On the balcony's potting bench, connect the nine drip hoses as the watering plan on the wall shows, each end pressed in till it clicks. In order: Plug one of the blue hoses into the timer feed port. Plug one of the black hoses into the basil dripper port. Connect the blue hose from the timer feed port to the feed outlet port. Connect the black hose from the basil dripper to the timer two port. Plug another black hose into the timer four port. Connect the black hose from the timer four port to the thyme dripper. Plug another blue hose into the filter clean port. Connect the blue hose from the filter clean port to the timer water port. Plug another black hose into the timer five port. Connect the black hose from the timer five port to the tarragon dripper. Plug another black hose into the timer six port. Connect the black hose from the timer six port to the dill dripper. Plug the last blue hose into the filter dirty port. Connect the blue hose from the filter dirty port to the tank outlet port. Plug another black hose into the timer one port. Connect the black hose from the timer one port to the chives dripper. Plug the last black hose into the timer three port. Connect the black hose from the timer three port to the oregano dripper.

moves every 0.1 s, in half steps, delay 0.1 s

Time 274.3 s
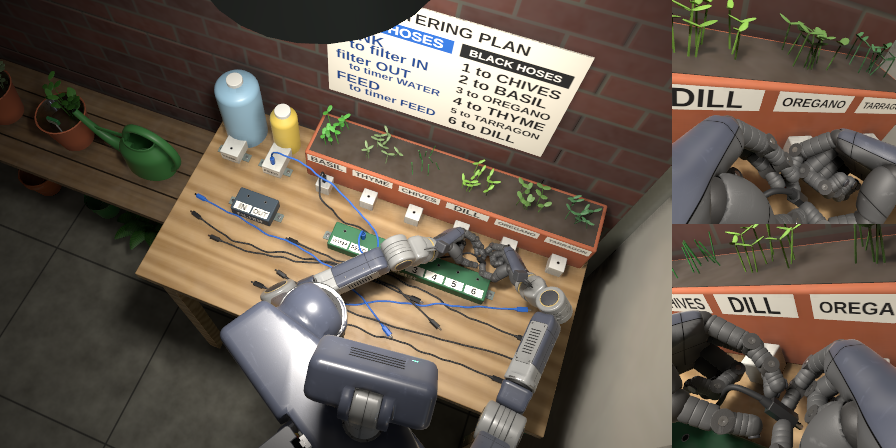C564 R587862394426564520527500596002t517535606i518557608m506545563r490543556l478542551e583839290 L584855395573559467460499409021t515472625i524436625m506435625r490460566l478461560e464850364

hold
Lt500494500i500505500m500504501
Lr501500500
Lt500494500i500505500m500505500r501500500
Lt500495500i500505500m500506500
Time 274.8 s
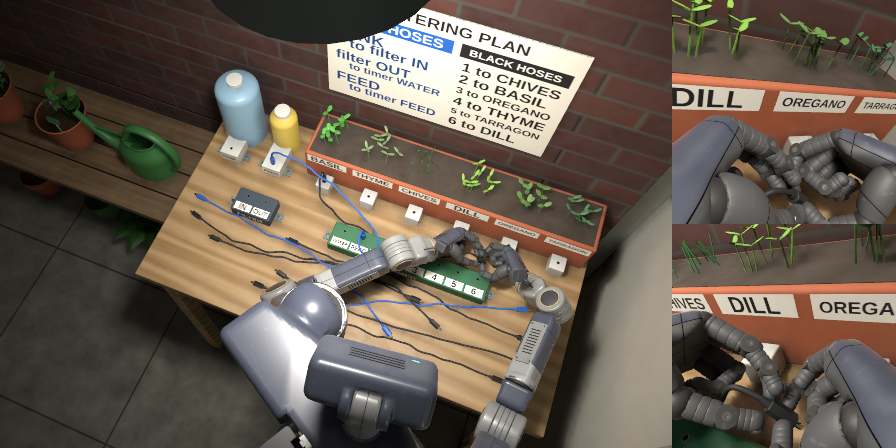C564 R587862394426564520527500596002t517535606i518557608m506545563r490543556l478542551e583839290 L584855395573559467460499409011t515466625i524440625m506439626r490460566l478461560e464850364

Lt500495500i500505500m500506500
Lt500495500i500506500m500505500
R498498498 Lt500499500i500506500m500506500
Lt500500499i500507499m500506499
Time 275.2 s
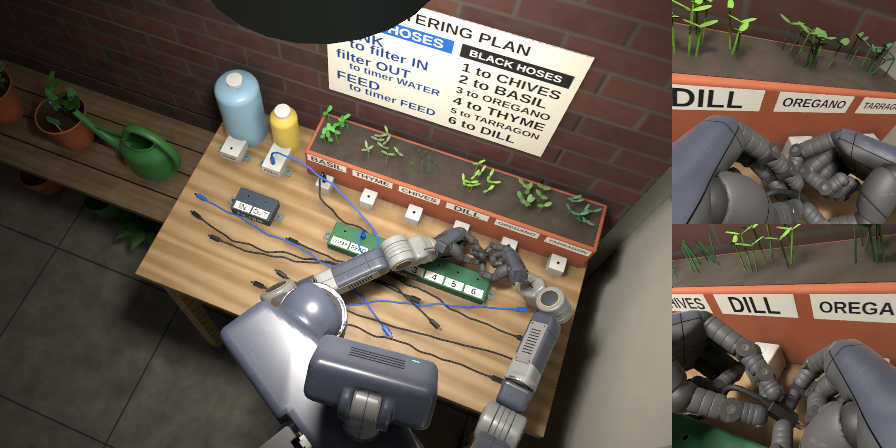C564 R587862394426565520527500596002t517535606i518557608m506545563r490543556l478542551e583839290 L584855395573559467460499409004t515463625i524444626m506444626r490460566l478461560e464850364

Li499508498m500507499
Lm500507499
Lt500493498i498503499m500503498r500500499
Rt502506498i501494496 Lt501490497i498504498m500503497r500500497l501500497
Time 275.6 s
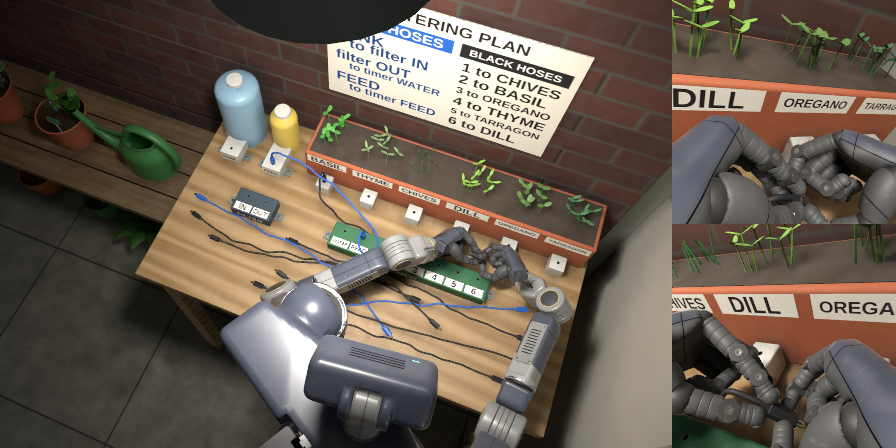C564 R587862394426564520527500596002t516535606i519556607m506545562r490543556l478542551e583839290 L583855395573559467460499408001t515465625i525449626m506449627r490460566l478461560e464850364

hold
Lr500500497
Lr500500497l500500498
Ll500500498
Lr500500497l500500498
